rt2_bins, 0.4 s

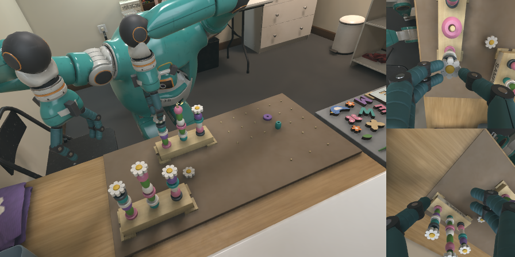R 401 -382 215, -1 1 -100, -54 84 1, 60, tips 0 -39 145, 12 38 147, -12 38 146. L 370 -168 184, 1 0 -100, 98 -21 1, 21, tips 0 20 145, 12 -18 147, -12 -19 146. Base. Camera 909 -345 581, -67 35 -65, 55 83 -12

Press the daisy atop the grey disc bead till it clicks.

0 128 128 128 128 128 128 133 128 128 128 128 128 128 128 128 128 128 128 124 128 128 128 226 128 127 128 128 128 128 128 129 128 128 128 128
